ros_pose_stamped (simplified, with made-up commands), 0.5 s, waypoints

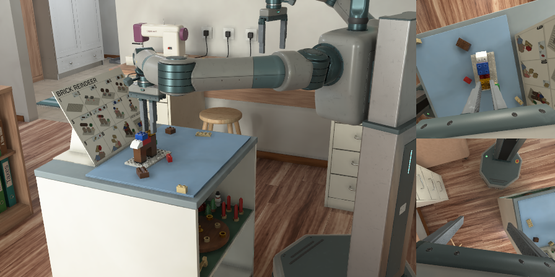R 506 -127 330, 0 0 -100, 0 100 0, 128. L 553 510 119, 0 0 -100, 96 28 0, 24. Camera -719 1439 685, 67 -65 -36, -70 -72 -2
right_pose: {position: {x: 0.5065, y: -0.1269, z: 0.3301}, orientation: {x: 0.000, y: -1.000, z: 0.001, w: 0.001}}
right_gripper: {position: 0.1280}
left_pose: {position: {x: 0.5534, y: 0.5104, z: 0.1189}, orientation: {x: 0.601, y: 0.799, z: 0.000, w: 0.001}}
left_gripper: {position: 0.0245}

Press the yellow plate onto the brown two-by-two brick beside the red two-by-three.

right_pose: {position: {x: 0.5067, y: -0.1273, z: 0.3298}, orientation: {x: 0.000, y: -1.000, z: 0.000, w: 0.001}}
left_pose: {position: {x: 0.5535, y: 0.5102, z: 0.1074}, orientation: {x: 0.601, y: 0.799, z: 0.000, w: 0.000}}
left_gripper: {position: 0.0003}
